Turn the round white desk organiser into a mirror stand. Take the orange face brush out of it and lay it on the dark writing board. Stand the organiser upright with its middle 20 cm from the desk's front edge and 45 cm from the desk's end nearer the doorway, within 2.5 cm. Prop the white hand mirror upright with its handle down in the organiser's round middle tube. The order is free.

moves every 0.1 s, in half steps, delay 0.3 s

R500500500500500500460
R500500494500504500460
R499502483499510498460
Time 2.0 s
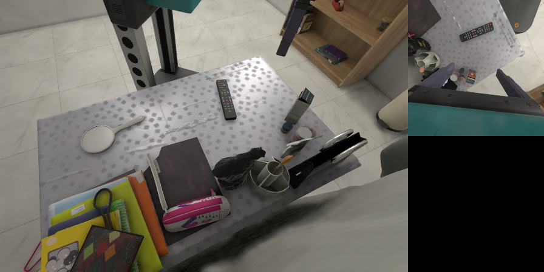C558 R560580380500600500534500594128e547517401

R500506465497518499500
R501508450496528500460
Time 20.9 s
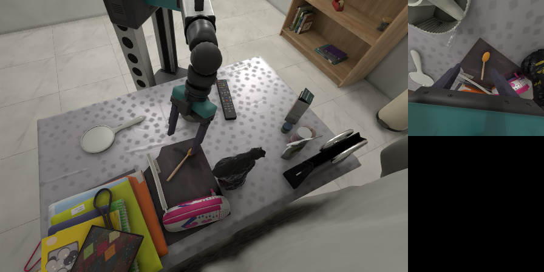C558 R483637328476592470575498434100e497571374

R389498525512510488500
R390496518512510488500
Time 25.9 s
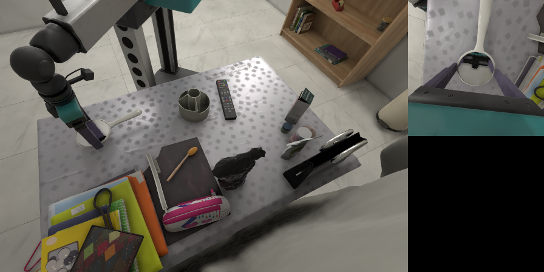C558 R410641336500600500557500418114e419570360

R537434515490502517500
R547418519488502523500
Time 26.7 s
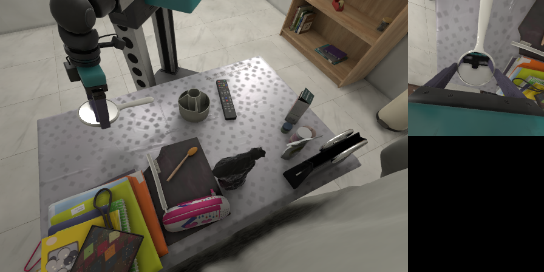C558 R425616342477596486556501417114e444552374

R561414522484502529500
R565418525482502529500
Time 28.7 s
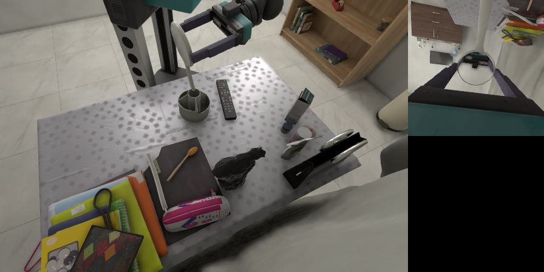C558 R488577367413516453547500412114e535565421

R503526501
R505544502
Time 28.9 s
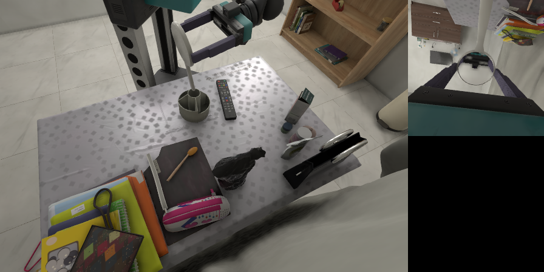C558 R488577367413516453547500412114e536565421

R505554502
R505560502501500497500
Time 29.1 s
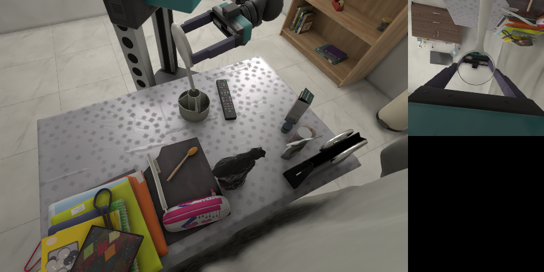C558 R488579367413516453547500412114e535566421

R503562501503500497500
R498562501504500494500
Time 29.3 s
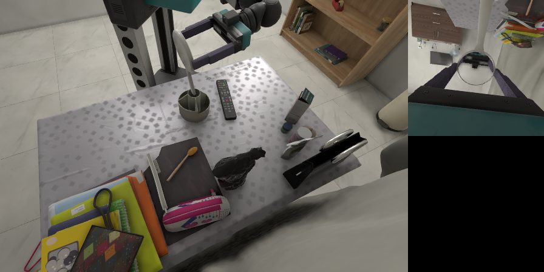C558 R488584367413516453547500412114e536569421

R495560498505500491500
R492554497506500489500
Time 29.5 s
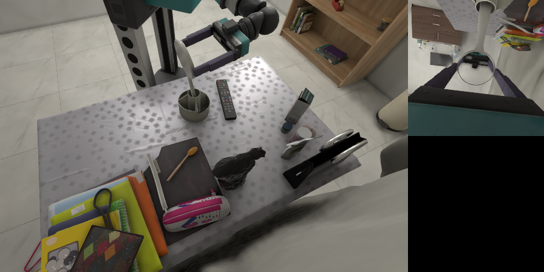C558 R489590367413517453547500412114e536574421

R494546496504500490500
R497534497504500494500
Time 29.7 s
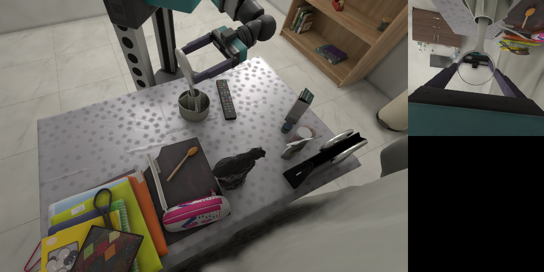C558 R488597367413519454547500412114e536578421

R497522499503500497500
R500510500
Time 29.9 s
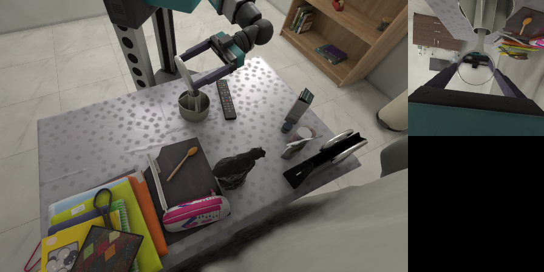C558 R487602367414523454547500412114e535581420

R500502500
hold
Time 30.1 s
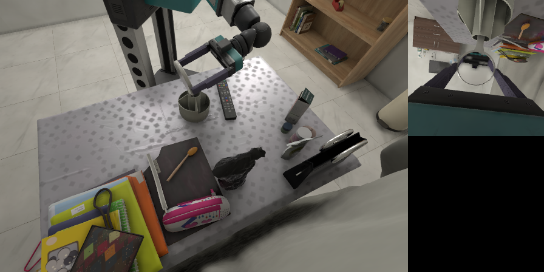C558 R487606367415525454547500412114e534583420

hold
R500500500500500500514
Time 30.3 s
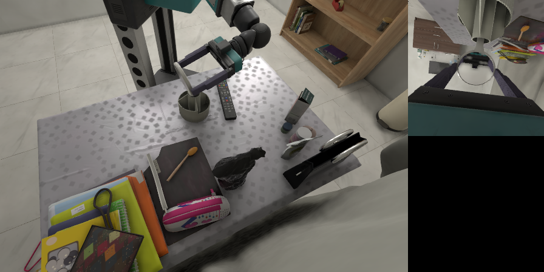C558 R487606367415526454547500412114e534583420

hold
hold
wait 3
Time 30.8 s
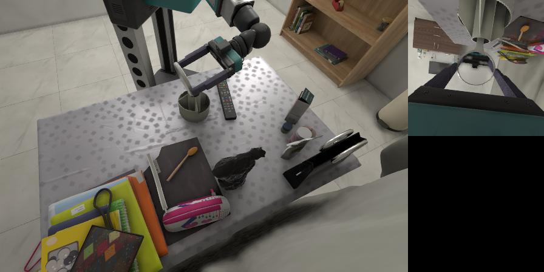C558 R487607367415527455547500412114e534583419

R503498503
R511496506
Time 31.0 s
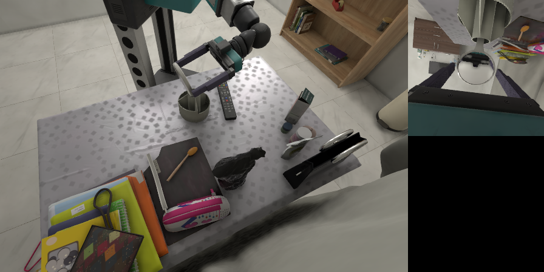C558 R487607367415526455547500412128e534583419

R527490513
R548480526
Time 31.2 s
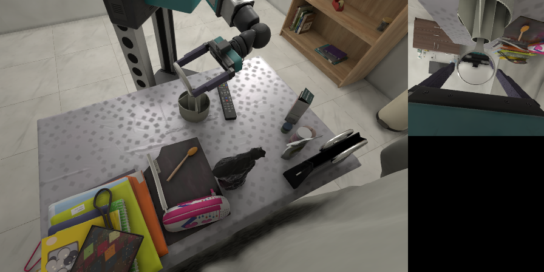C558 R487607367415526455547500412128e534583419

R562470533
R565458536
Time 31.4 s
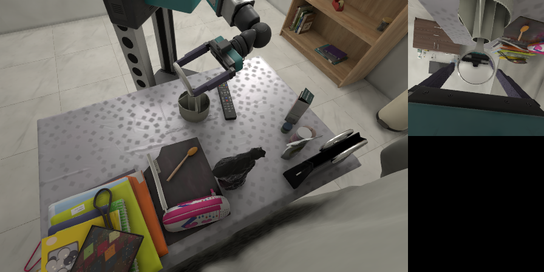C558 R488606367415526454547500412128e535583420

R556454531
R539464520
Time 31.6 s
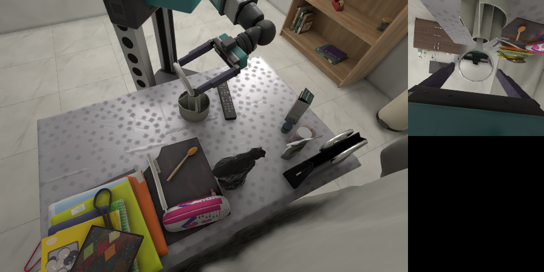C558 R492604369415526454547500412128e539581422

R523476512
hold
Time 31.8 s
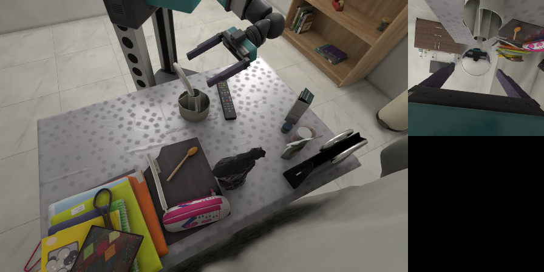C558 R499600373415526454547500412128e544578425

hold
hold
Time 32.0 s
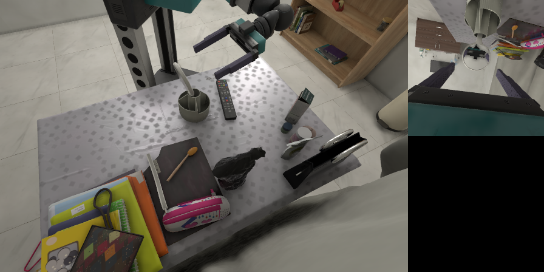C558 R504596376415527454547500412128e548574427

hold
hold
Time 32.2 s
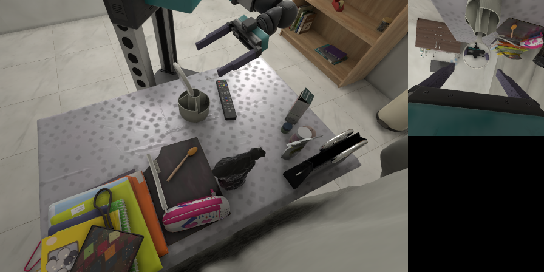C558 R505595376415527454547500412128e549573428

hold
hold
hold
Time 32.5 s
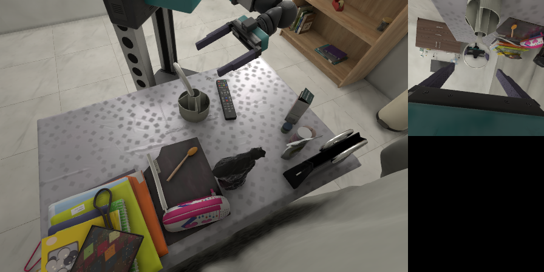C558 R505595376415526454547500412128e549573428

hold
hold
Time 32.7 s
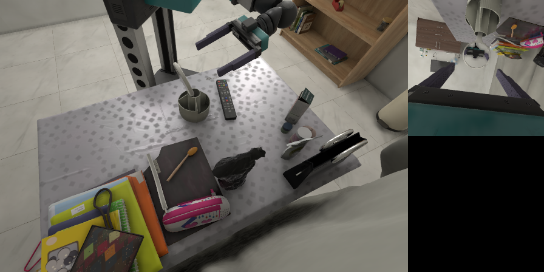C558 R505595376415526455547500412128e549573428

hold
hold
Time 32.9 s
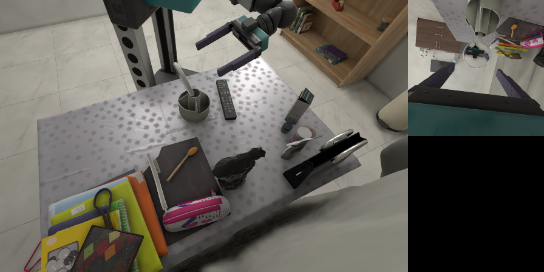C558 R505595376415526455547500412128e549573428

hold
hold
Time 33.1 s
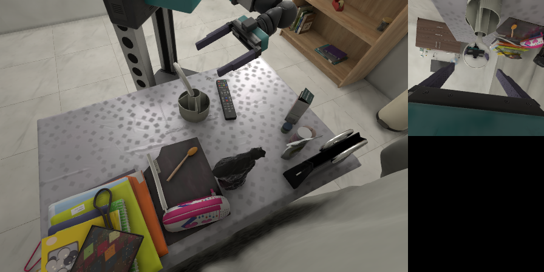C558 R505595376415526455547500412128e549573428

hold
hold
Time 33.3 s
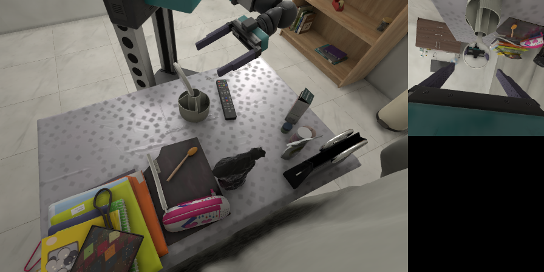C558 R505595376415526455547500412128e549573428

hold
hold
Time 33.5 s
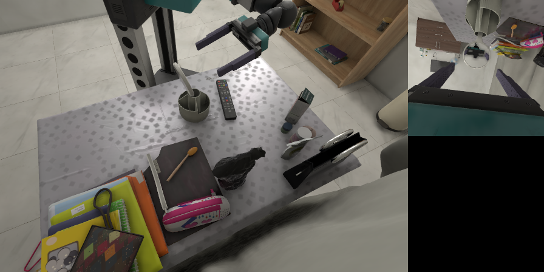C558 R505595376415526455547500412128e549573428

hold
hold
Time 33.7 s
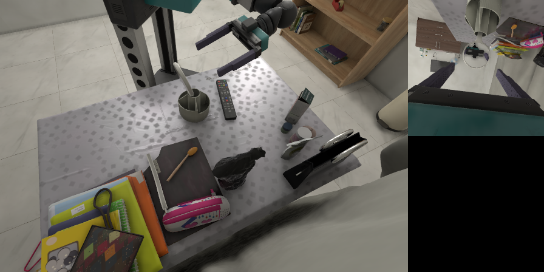C558 R505595376415526455547500412128e549573428

hold
hold
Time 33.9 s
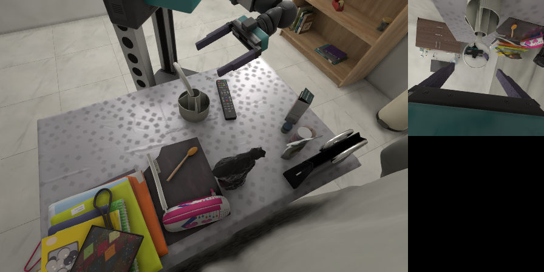C558 R505595376415526455547500412128e549573428

hold
hold
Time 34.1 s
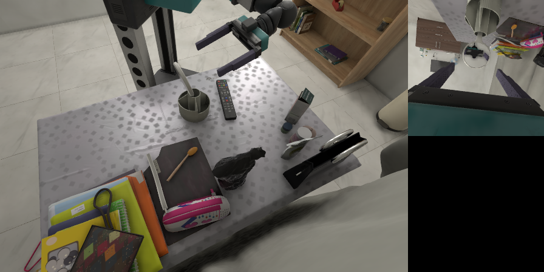C558 R505595376415526455547500412128e549573428

hold
hold
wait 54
done
